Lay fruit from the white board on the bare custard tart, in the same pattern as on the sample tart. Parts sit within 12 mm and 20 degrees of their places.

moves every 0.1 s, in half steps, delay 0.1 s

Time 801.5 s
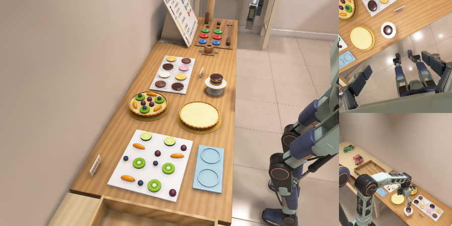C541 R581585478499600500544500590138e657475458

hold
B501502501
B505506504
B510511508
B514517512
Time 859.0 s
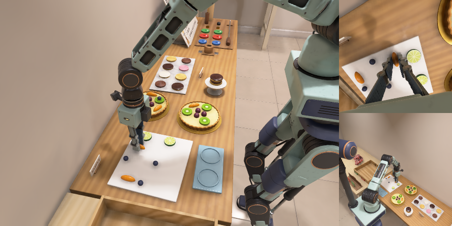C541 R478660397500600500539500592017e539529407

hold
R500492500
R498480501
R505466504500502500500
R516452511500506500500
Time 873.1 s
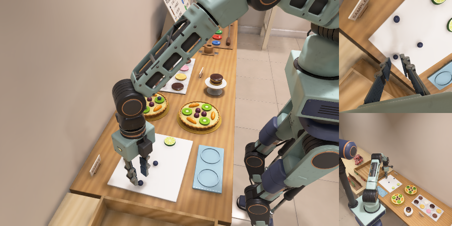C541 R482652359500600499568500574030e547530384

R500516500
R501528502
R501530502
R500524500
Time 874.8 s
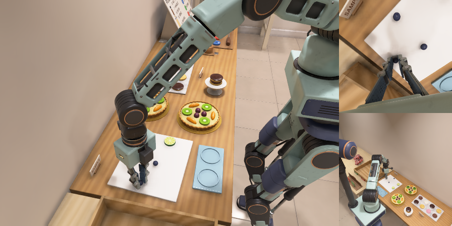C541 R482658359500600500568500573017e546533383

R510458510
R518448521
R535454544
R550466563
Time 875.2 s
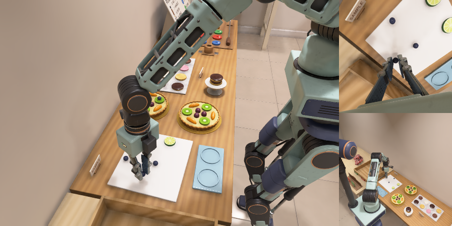C541 R487649364499600500568501573017e550522386

R558480571
R561488572
R564496572
R562498573
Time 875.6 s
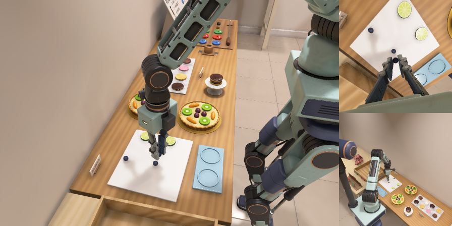C541 R500646380499600499568501573017e555509394

R564500575
R562500573
R561500572
R562500573
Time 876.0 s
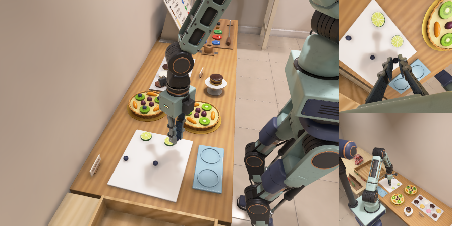C541 R515646398499600500568501573017e558502403

R562500573
R562500573
R562502573
R561502572
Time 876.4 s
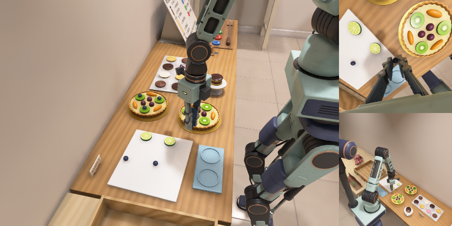C541 R527647412499600500568501574017e562496413

R554502565
R546504555
R534504539
R525504526
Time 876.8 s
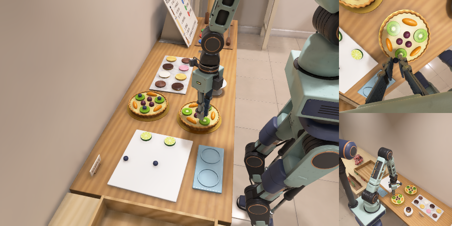C541 R537647424499600500568501573017e563494422

R512502513
hold
hold
R498514501
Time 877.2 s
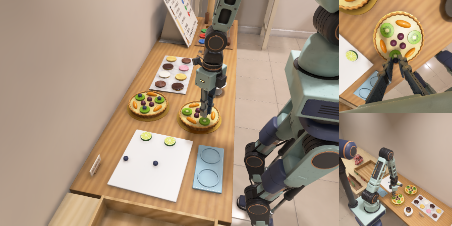C541 R538648426499600500568500574017e564494423

R498528501499500498500
R498530501
R500524500
R500514497
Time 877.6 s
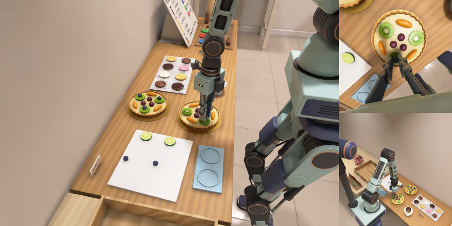C541 R538653426500600500568500573017e559499425

R500508500500500500505
hold
R500502500
hold
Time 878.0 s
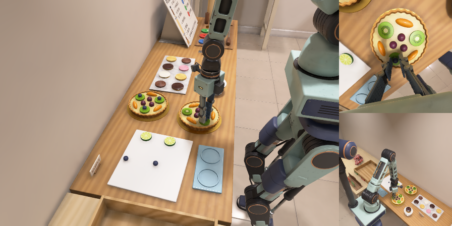C541 R538654426500600500568500573022e558500425

R499498498
R500486500
R496474498
R485468484
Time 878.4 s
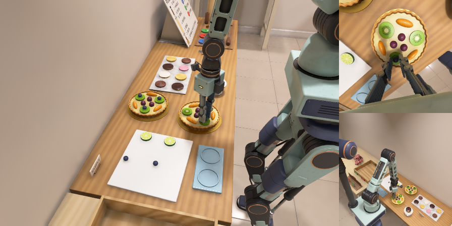C541 R538652426500600500568500573022e560497424

R469470466500500500508
R453478450
R442488439
R435494434
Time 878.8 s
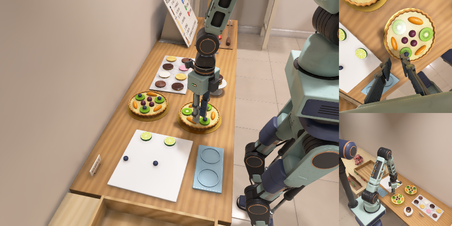C541 R529647416500600499568500573030e562496416

R435498434
R438500434501500502500
R437502432
R437502432
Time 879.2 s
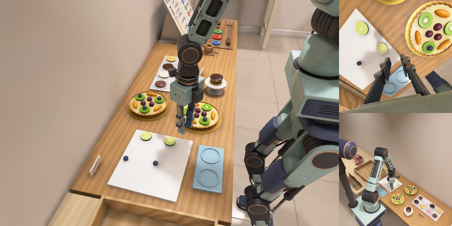C541 R513646399500600500568500573030e558501405

R436506435
R435508434
R438512434
R446518441
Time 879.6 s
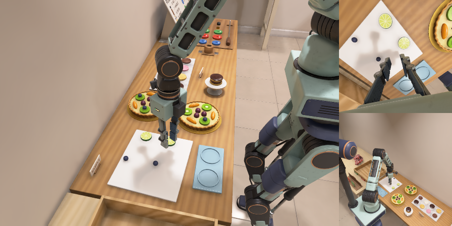C541 R501648386500600500568500573030e554509396

R456522451
R468522467
R479518478
R491510492
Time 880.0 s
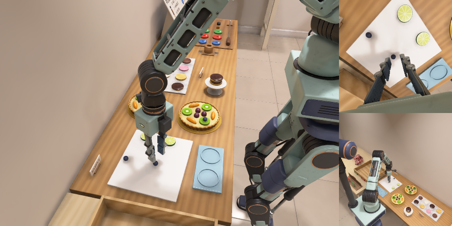C541 R493652378500600500568500573030e550517392

R498504497
hold
hold
R498514501
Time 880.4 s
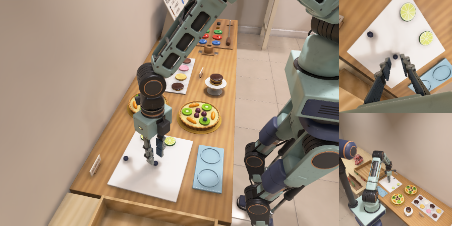C541 R493653378500600500568500573030e550518392

R498528501
R500532500
R500524500
R500516500
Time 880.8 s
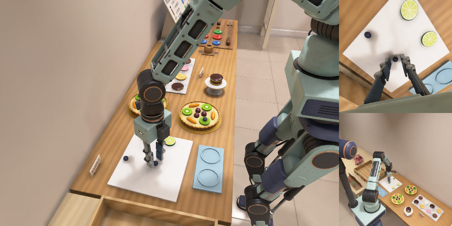C541 R493658378500600500568500573030e548522391

R500508500
hold
R500500500
R500500500500500500486
hold
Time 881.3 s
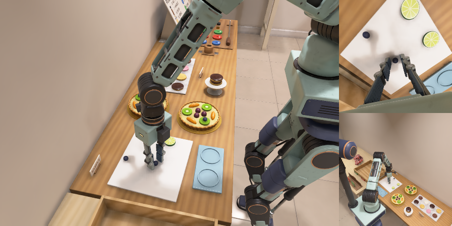C541 R493660378500600500568500573030e547523391

R500502500
hold
hold
hold
hold
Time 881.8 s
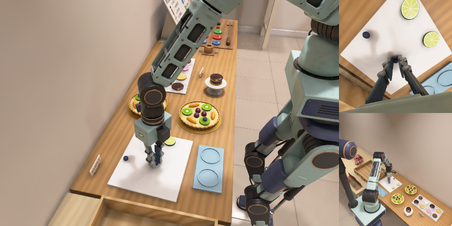C541 R493660378500600500568500573017e547523391

hold
R500494500
R500482500
R502464506
R508450517
R519450538
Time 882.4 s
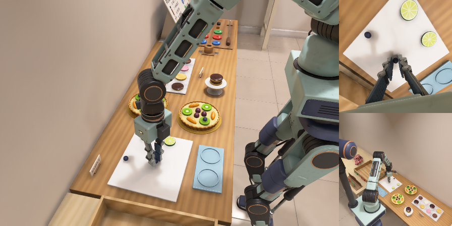C541 R494654379500600500568500573017e550517393

R531458564
R540472583
R543486590
R543494590
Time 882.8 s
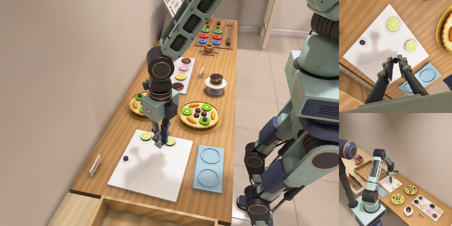C541 R500646394499600500568501573017e554507402

R544498592
R544500592
R544500592
R544500592
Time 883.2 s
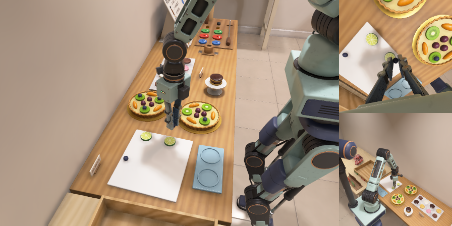C541 R510646414499600499568501573017e556502415

R546502591
R541502584
R536504571
R526504555
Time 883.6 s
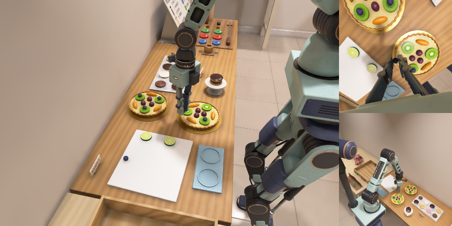C541 R520647434499600500568501573017e558499427

R519504538
R511502524
hold
hold
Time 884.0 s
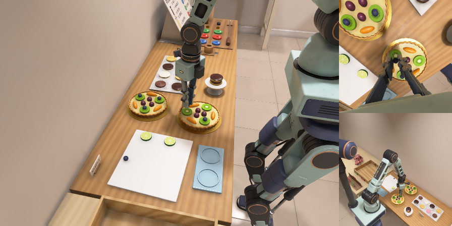C541 R522647440499600500568500573017e559499431

hold
hold
R500516500
R497530500499500498500
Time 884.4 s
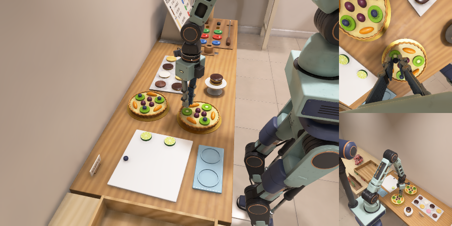C541 R522648440500600500568500573017e558500431

R497532500
R500526500
R500516500
R500508500501500502506
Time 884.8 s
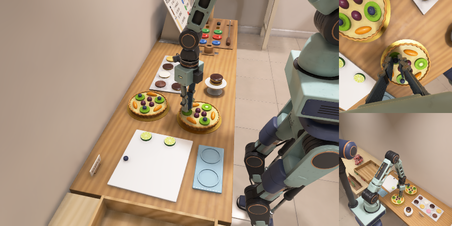C541 R522654440501600500568500573017e554504432

hold
R502500499500500500500
hold
R497498500
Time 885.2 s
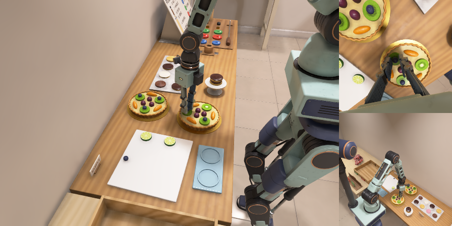C541 R522654440500600500568500573023e554504432

R498488501
R498476497
R485468484
R468468467500500500507
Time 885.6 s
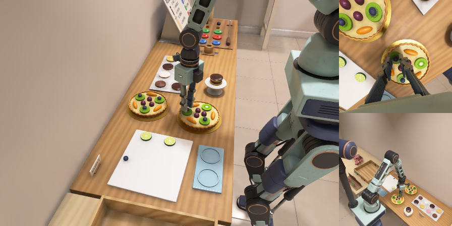C541 R521650439500600500568500574023e557501430

R449476448
R439486436
R434496432
R433500430
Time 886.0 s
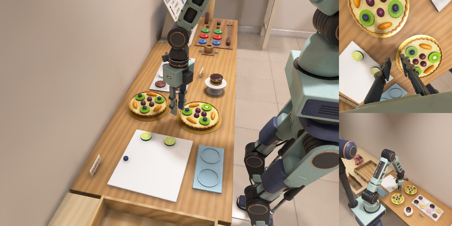C541 R507646424500600500568500573030e555503420

R433502430
R434500432e479532466
R434500432e479534466
R434502432e478538464
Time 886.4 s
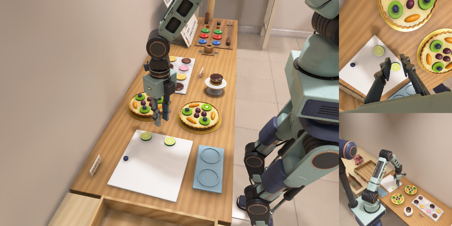C541 R492646409501600500568500573030e550510411

R433504430e475542464
R433508430e475548464
R433510430e475554466
R437514432
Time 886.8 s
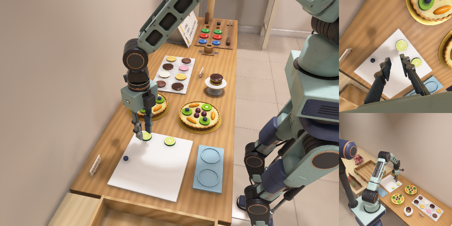C541 R480648395501600500568499573030e544521403

R443518440
R454522452
R466522465
R479518478
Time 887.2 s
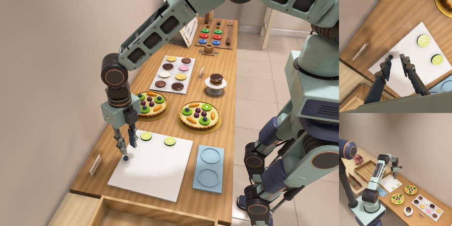C541 R469652384501600500568499573030e540533398

R490510490
hold
hold
hold
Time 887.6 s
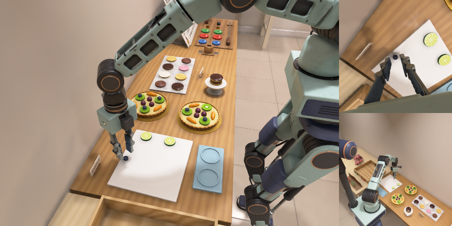C541 R468653383500600500568500573030e539535398

R498514501
R498528501
R500530500
R500524500
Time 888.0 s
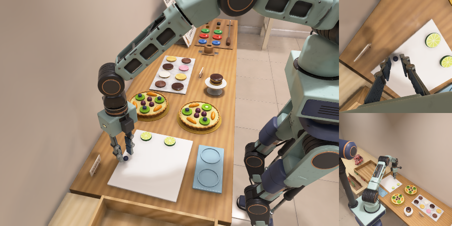C541 R468658383500600500568500573030e538538398

R500514500
R500508500
hold
R500502500501500502487
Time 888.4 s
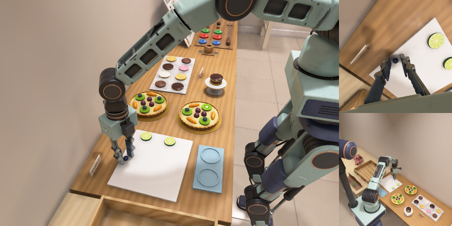C541 R468660383500600499568500573030e538540397

hold
hold
hold
hold
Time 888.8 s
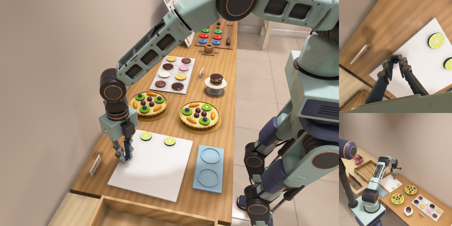C541 R468660383500600500568500573017e538540397

hold
R500498500
R500488500
R501474502
R509458508
R522448519
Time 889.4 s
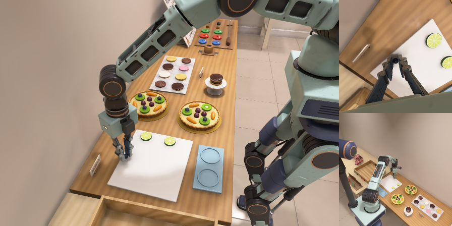C541 R469653384499600500568500573017e540535397

R542452536
R561464552500500497500
R571478562
R574490562
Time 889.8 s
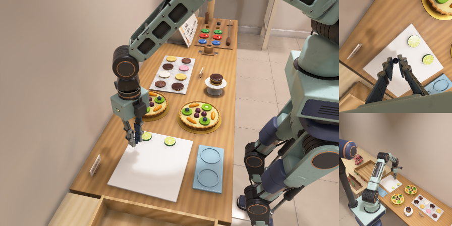C541 R480647394500600500568500573017e545519402

R576496561
R574498562
R575500564
R574500562
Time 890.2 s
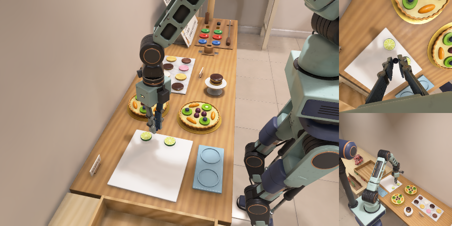C541 R497646408500600500568500574017e551508410

R573498560
R574498562
R575500564
R574500562
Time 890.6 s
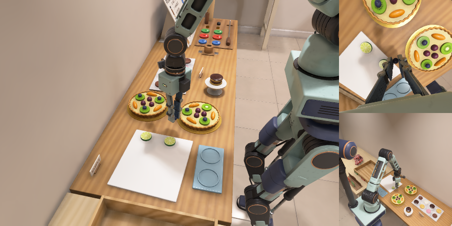C541 R513646422500600500568500573017e557501418

R573500560
R574500562
R575502564
R573502560
